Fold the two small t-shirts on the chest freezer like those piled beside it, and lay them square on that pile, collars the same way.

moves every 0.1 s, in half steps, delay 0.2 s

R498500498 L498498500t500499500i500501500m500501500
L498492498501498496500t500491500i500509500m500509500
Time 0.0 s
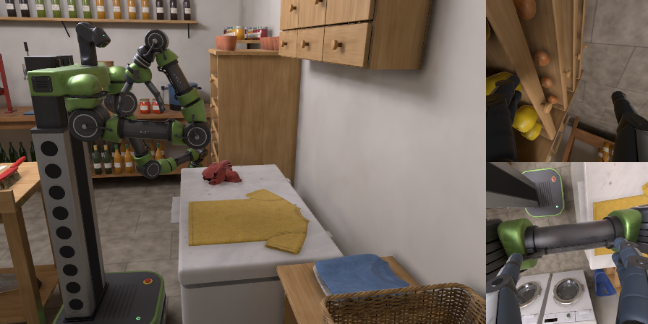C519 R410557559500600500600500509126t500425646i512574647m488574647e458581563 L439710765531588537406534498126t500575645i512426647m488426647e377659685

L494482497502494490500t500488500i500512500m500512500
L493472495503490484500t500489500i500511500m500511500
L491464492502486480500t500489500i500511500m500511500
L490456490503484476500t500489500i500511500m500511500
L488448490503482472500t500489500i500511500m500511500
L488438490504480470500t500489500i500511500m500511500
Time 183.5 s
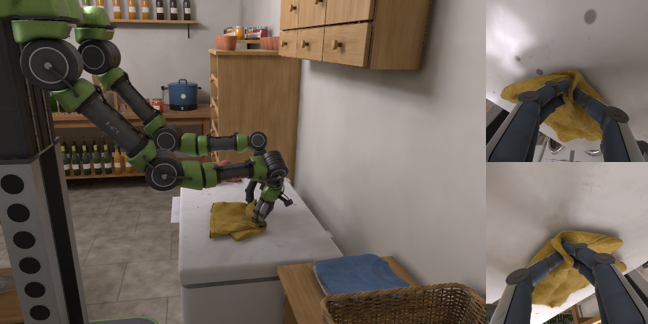C519 R517649525468595502446483417000t500489644i512502647m488506647e443588484 L512649558469595489577518439001t500514645i512496648m488495647e429589576

hold
hold
R500498500500500498500t500523487i500481488m500480488 L500500500500500498500t500473485i500522487m500520488
R502498498501500496500t500510494i500496495m500494494 L502500502501500494500t500487493i500507494m500506495
R504498499502500492500t500493500i500515499m500512498 L504498503502500492500t500505499i500488498m500488499
R505498497502500490500t500485502i500520500m500518500 L505498505502500490500t500513501i500481499m500481500
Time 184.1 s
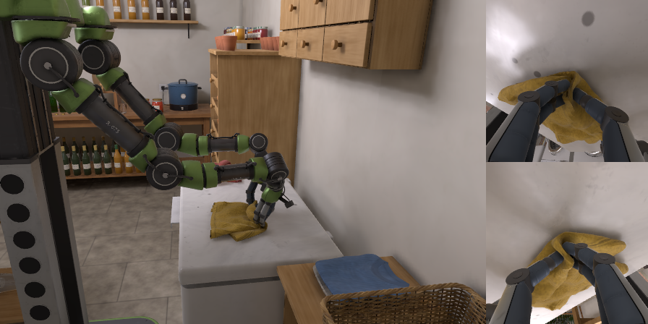C519 R518650525468595502446483417000t500489644i512502647m488506647e443587485 L513650558470595489577517439001t500513645i512496648m488495647e429589576

R507498497502500488500t500482503i500523501m500519501 L505498505502500488500t500515501i500479499m500480500
R509498498502500488500i500515501 L507498505502500488500t500512501i500486500m500486500
R509498498500500488500t500496500i500506500m500505500 L507498505502500488500t500504500i500494500m500495500
R507498497500500490500 L507498503502500490500i500499500
R506498499502500490500m500499500 L506498503502500490500t500496499i500502500m500503500
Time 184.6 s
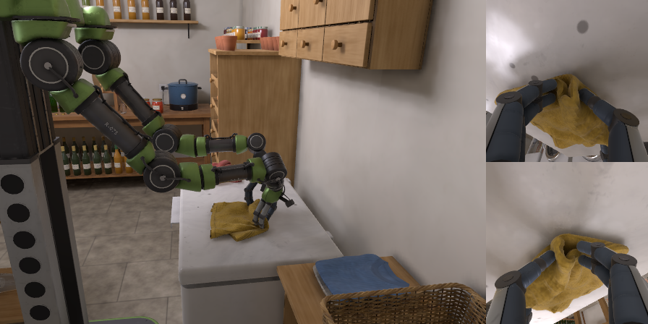C519 R520650525474597503445488417034t500474645i512525647m488525647e441589484 L514650558476597490578513439034t500526645i512475646m488475646e427590576

R506498499502500490500t500505499i500496499m500496499 L506498503502500490500t500490497i500507498m500508498
R508498500502500490500t500509497i500493498m500492498 L507498503502500490500t500498500i500501500m500502500
R512498502502500490500t500511497i500491498m500491498 L512498502500502490500t500502501i500499501m500499501
R516500503502500488500t500507498i500494499m500494499 L514498501500502488500t500505502
R518500503500500488500t500502500i500498500m500498500 L518500501501502486500
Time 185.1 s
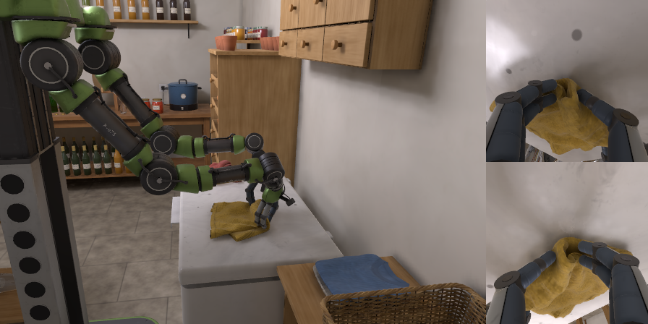C519 R522650525481598504445492417028t500477644i512523646m488523646e439590483 L516650559483598491579508439026t500521644i512478645m488479645e425592576

R520500504501500486500t500499502i500500501m500500501 L520500502503502486500m500499500
R523498506501500484500t500497502i500501501m500501501 L524500503503502484500
R526498505503500482500i500501501 L526498503501504482500
R529498506504500480500 L528498501502504480500
R536498505504500478500t500493501i500506501m500505501 L534498502502504480500
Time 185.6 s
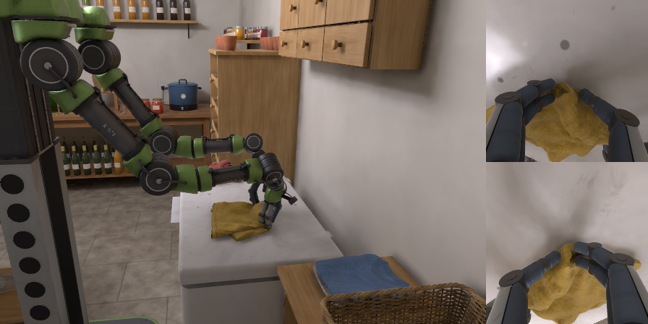C519 R526651526490599505444498417019t500482644i512518645m488518646e439591483 L521651560492599493579502438033t500526646i512475647m488475647e425592576

R539496508504500478500t500493501i500506501m500506501 L540496504504502480500
R540492506502500478500 L540492506504500478500
R534488504502500478500 L535488507503500476500
R520478500502500480500 L521478508502500480500
R505466493503500484500i500501500m500501500 L506466509501500484500
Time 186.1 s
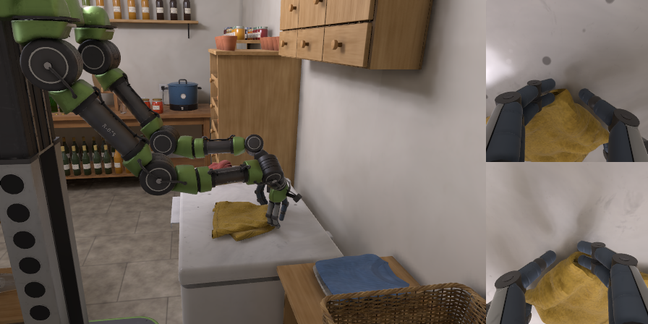C519 R535650527505600507445509417032t500475645i512524647m488524647e439591483 L530650561507600495577491437034t500526646i512475647m488475647e425592576

R495448485503500486500 L491450515503500486500
R490436478502500488500 L482438517502500488500
R484436475 L478436520502500490500
R483442474501500494500 L476442520
R479452474501500496500 L472452519501500496500
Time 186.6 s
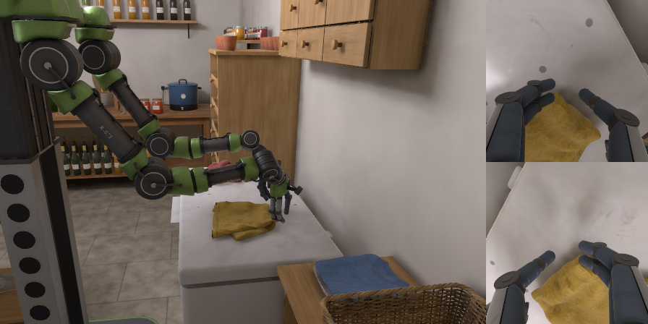C519 R536641525516598509446516417033t500474645i512525647m488525647e434594481 L530642563518598496575483436034t500526646i512475647m488475647e420595577

R475460473 L468458518
R469464472 L462462517
R462466472 L456466516
R459470472 L452470515
R454474473 L448474515
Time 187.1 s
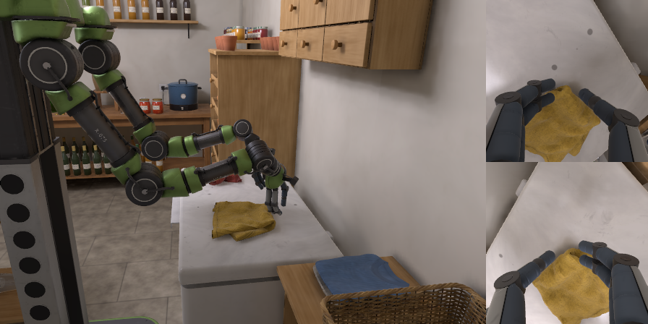C519 R532632519519598509447518417034t500474645i512525647m488525647e428598478 L524632567521598496575482436034t500526646i512475647m488475647e414598578

R452478473 L446476514
R450480474 L445480512
R450482474 L445484510
R452486476 L445486510
R452490476 L447490510
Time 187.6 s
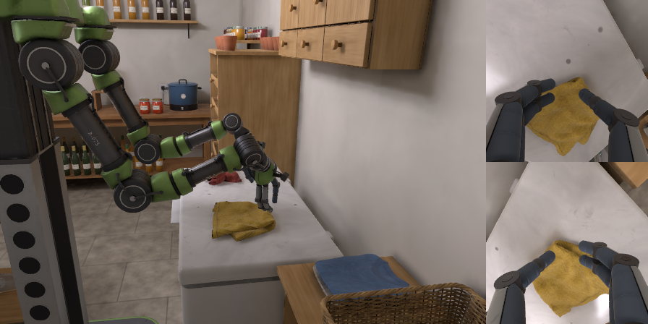C519 R523627514519598509447518417034t500474645i512525647m488525647e421602475 L514627570521598496575482436034t500526646i512475647m488475647e406602579

R454492477 L449492509
R457494480 L452496507
R461496482 L458496506
R474498489 L471496503
R485498493 L484498501
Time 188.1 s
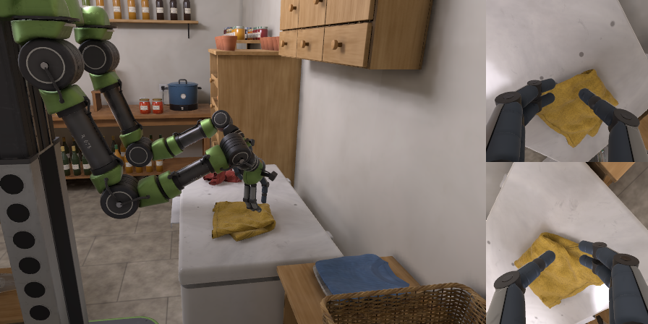C519 R514626510519598509447518417034t500474645i512525647m488525647e415604473 L505626572521598496575482436034t500526646i512475647m488475647e399605579

hold
hold
hold
R482502501t500495500i500504500m500504500 L486502499500500502500t500504500i500496500m500496500
R465508501500500502500t500488500i500512500m500512500 L474506499t500512500i500488500m500488500
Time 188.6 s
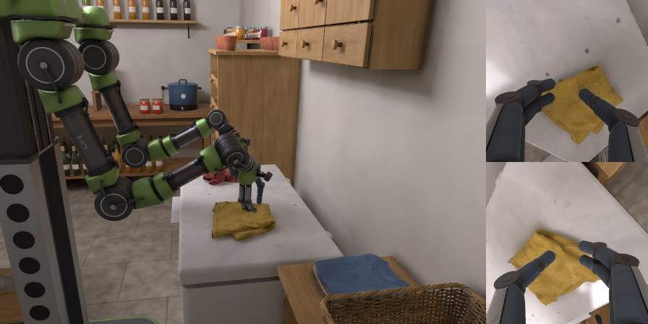C519 R511626508519598509447518417034t500474645i512525647m488525647e412605472 L501626572521598496575482436034t500526646i512475647m488475647e396605579

R449512502499502504500 L460512496499498504500
R442514503499502504500t500492500 L454516497
R436518502499502506500 L450518497501500504500
R435520502499502506500 L448520496501500506500
R430524503499502506500 L446522496
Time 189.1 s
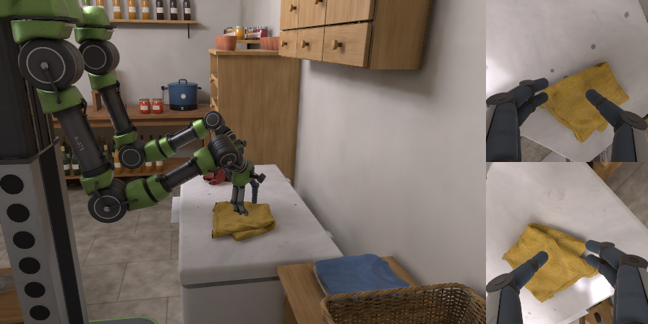C519 R503628508517598509446517418056t500463645i512536647m488536647e404607471 L495628572519598496576483437056t500537646i512464647m488464647e390607578

R430526503499502506500 L444526495499500506500
R430526503499504506500 L444528495498500508500
R433528501497504507500 L446528496498500508500
R436530502497504507500 L450530495500500508500
R442532503498502508500 L456532496500500508500
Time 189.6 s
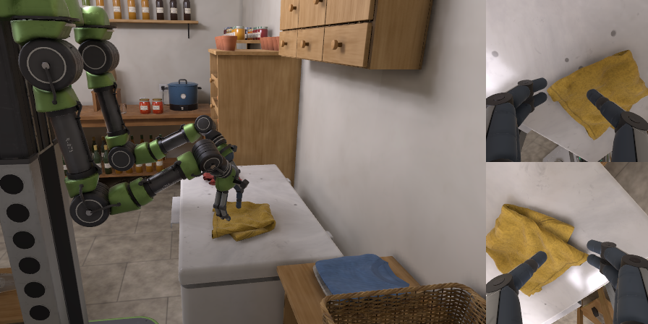C519 R491632509513599508444514418057t500462645i512536647m488537647e394609470 L485632571515599496576486437057t500538646i512464647m488464647e382608578

R451532503498502508500 L462532497500498508500
R457532502498502508500 L468532498498498508500
R467532502498504508500 L474532497498500508500
R474532499498504508500 L480532498499500506500
R484532499 L486532499501500506500
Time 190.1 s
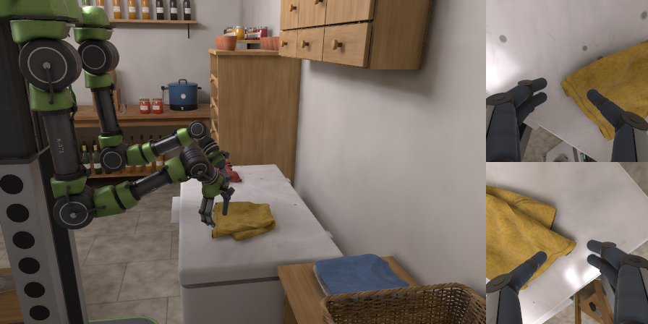C519 R479639509508599506442510419057t500462645i512536647m488537647e385609467 L477639570509599496577490437057t500538646i512464647m488464647e375609577

R492530500499502504500 L492532498
R496530499 L496530499
R498528500 L498528500
R498526500 L498526500
R498524500 L498522500
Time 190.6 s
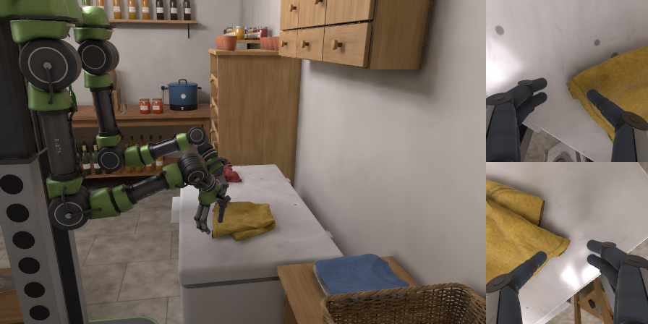C519 R476646509504600505440507421057t500462645i512536647m488537647e383609466 L474646570505600496577493437057t500538646i512464647m488464647e373609577

R498522500 L498520500
R498518500 L498518500
R498512500 L498512500
hold
hold
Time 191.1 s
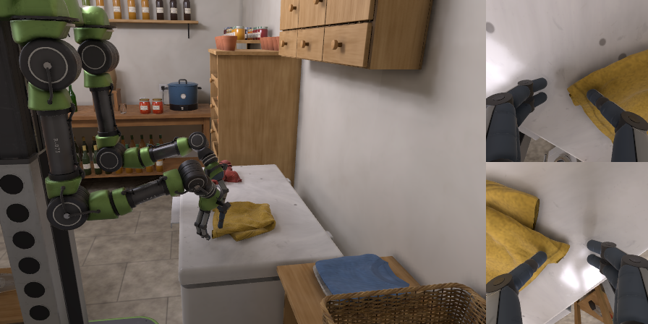C519 R476651509504600505440506421057t500462645i512536647m488537647e382609466 L474651570505600496577493437057t500538646i512464647m488464647e372609577

hold
hold
R505516505502500498500t500505500i500495500m500495500 L506516491498500500500t500495500i500505500m500505500
R510530510 L514530482496500497500
R510528510503500496500t500505500i500495500m500495500 L516530481t500495500i500505500m500505500
R508516510503500496500t500505500i500495500m500495500 L513516486497500495500t500495500i500505500m500505500
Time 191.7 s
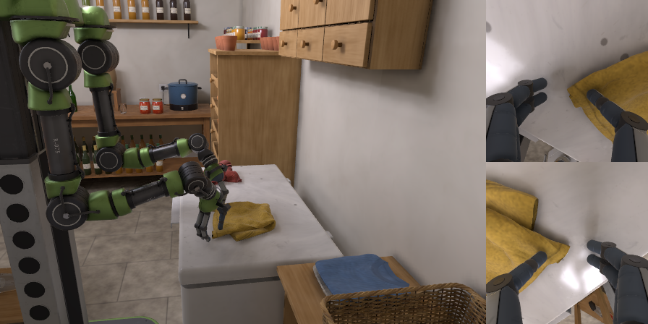C519 R476652509504600505440507421056t500463645i512536647m488536647e382609466 L474652570505600496577493437056t500537646i512464647m488464647e372609577

R505506507t500505500i500495500m500495500 L508506491t500495500i500505500m500505500
R505506507504500499500t500505500i500495500 L505506493t500495500i500505500
R505508507505500497500t500505500i500495500m500495500 L507506493496500497500t500495500i500505500m500505500
R505506507505500497500t500505500i500495500m500495500 L507506495497500495500t500495500i500505500m500505500
R505506507505500497500t500505500i500495500 L505506495495500495500t500495500i500505500
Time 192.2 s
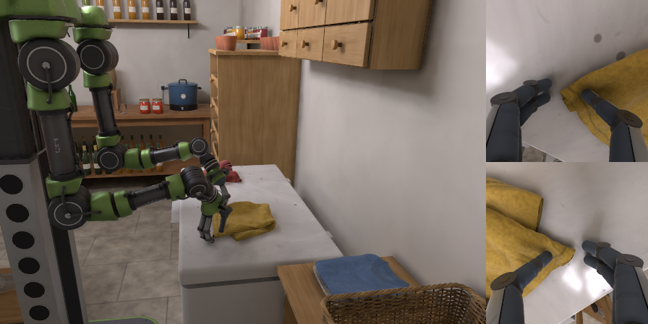C519 R478655512506600507440509421041t500471645i512529647m488531646e383609467 L477655567507600494577491437040t500528646i512471647m488469646e374609577

R503506507505500497500t500505500i500495500m500496500 L505506495495500495500t500495500i500505500m500504500
R503506507507500495500t500505500i500495500m500496500 L505506495495500495500t500495500i500505500m500504500
R503506507507500493500t500505500i500495500 L505506495495500493500t500495500i500505500
R503506507509500494500t500505500i500496500m500496501 L505506495494500491500t500495500i500504500m500504501
R503506505510500492500t500505500i500496500m500502501 L505506495492500490500t500495500i500504500
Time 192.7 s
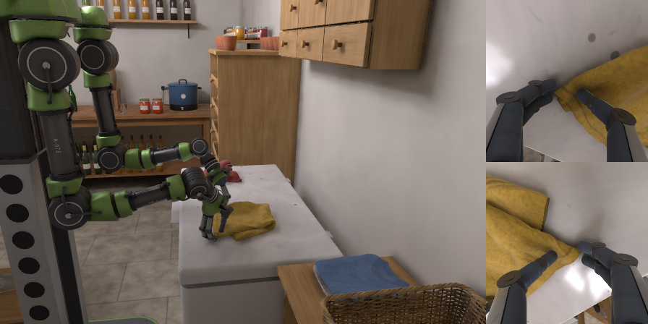C519 R479655513507599510440512421030t500478645i512523646m488528646e383609467 L478655566510599492577487437029t500521645i512478646m488473646e374609577

R503508505510500492500t500505500i500496500m500502501 L505506495492500490500t500495500i500504500m500503501
R503508505510500492500t500505500i500496500 L505506495492500488500t500495500i500504500m500503501
R504508503507500493500t500505500i500496500 Lt500495500i500504500m500503501
Rt500505500i500496500m500502501 Lt500495500i500504500m500503501
Rt500505500i500496500 Lt500495500i500504500m500503501
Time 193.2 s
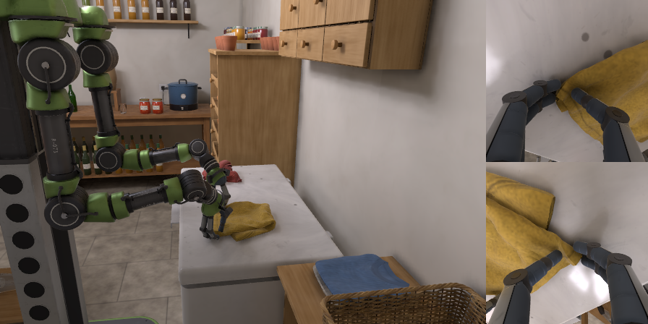C519 R480655514512598516441520422019t500486645i512516646m488528645e381609466 L479655565516598487576479438015t500513646i512484646m488478645e371609577

Rt500505500i500496500 L500506500498498500500t500495500i500505500m500503501
Rt500505500i500495500m500503502 Lt500495500i500505500
Rt500505500i500495500 Lt500494500i500505500m500503501
Rt500505500i500495500 Lt500494500i500505500
Rt500505500i500495500 Li500505500m500503501
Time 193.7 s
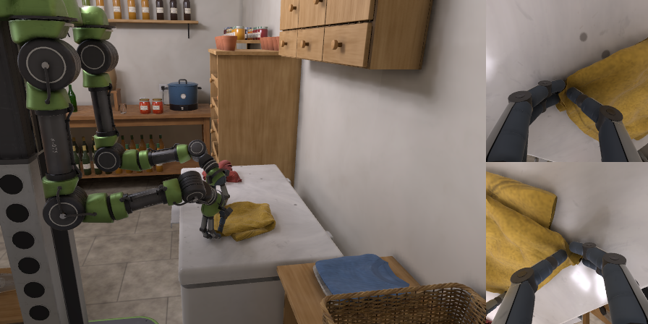C519 R480655514513598517441522422011t500492645i512511646m488529645e380609466 L480655565518597486576477439004t500508646i512489647m488483646e371609577

Ri500494500 Lt500499499i500506500m500504501
Ri500492499 Li500507499m500504500
Rt500503499i500491498 Li500508499m500505500
Rt500513493i500488494m500495500 Lm500505500
Rt500523486i500481490m500486498 Li500503499m500505500
Rt500531479i500474485m500479495 Lm500506500
Rt500529481 Lm500506500
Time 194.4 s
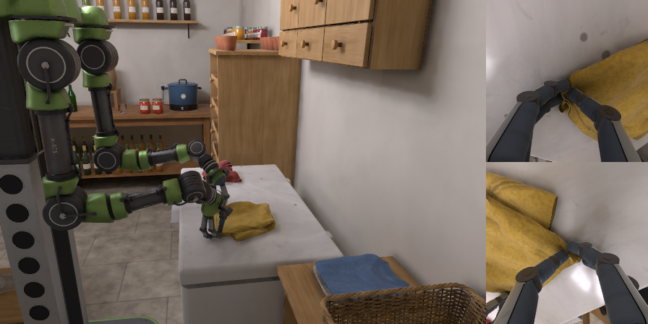C519 R480655514513598517441522422005t500496646i512509648m488527645e380609466 L480655565518597486576477439000t500508647i512495648m488489647e371609577

R498504500t500527482m500491497 Lm500506500
R498500500m500496499 L498502500m500507499
R498498500 L500500498i500504498m500503498
Lt500485493i500512494m500511495
Ri500471486 Lt500476486i500520489m500519490
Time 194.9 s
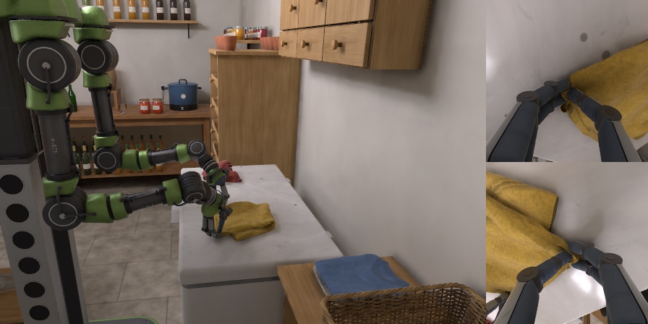C519 R481655514514597517441522422000t500499645i512510648m488512642e380609466 L480655565518597486576477439000t500508647i512494648m488493648e371609577

Lt500470481i500525486m500524487
Rm500496499
hold
R498496500 L498496502
R498490500 L498490502
R498484500 L498484500
R498478500 L498478500
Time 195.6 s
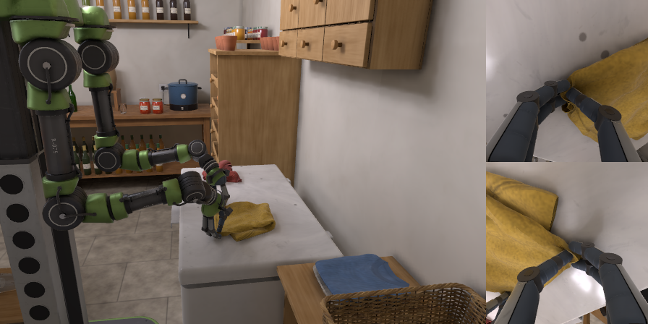C519 R481654514514597518441522422000t500500644i512511648m488513642e380609466 L480655565518597486576477439000t500506646i512495647m488494647e371609577

R498474500 L498472500
R498470500 L498468500
R498470500 L498468500
R498470500 L498470500
R500472500 L498472500
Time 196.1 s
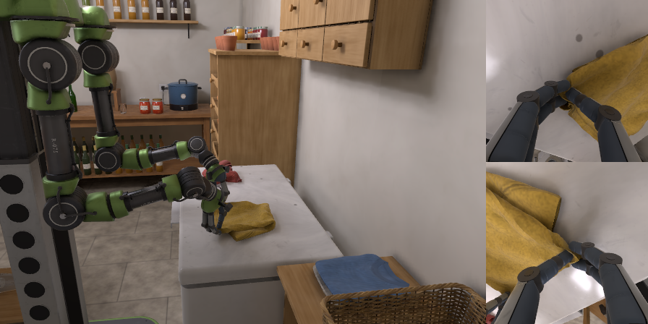C519 R480650514514597518441522422000t500500644i512511648m488513642e380609466 L480650565518597486576477439000t500506646i512496647m488494647e371609577

R500476500 L498476500
R500482500 L498482500
L498488500
hold
R498498500
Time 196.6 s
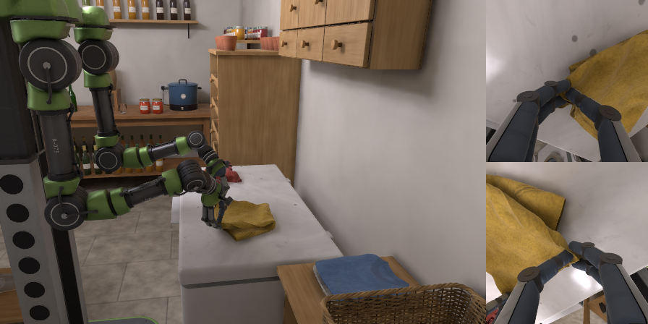C519 R481645514514597518441522422000t500500644i512511648m488513642e381609466 L480645565518597486576477439000t500506646i512496647m488495647e372609577

hold
hold
R504488501 L502488502
R512478500500498500500 L504476503502502498500
R520468500498498498500 L507464503
R524464501496496497500 L509458504504500499500
